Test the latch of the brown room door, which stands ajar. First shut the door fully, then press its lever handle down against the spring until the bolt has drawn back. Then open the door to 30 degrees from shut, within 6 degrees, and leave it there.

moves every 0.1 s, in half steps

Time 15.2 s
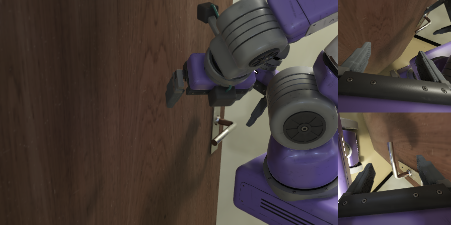C522 R537600490460591512422459548087e613493477 L512570432480566573597504523094e593506403

hold
hold
hold
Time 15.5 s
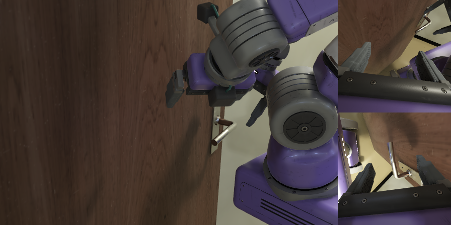C522 R537600490460591512422459548087e613493477 L512570432480566573597504523094e593506403

done
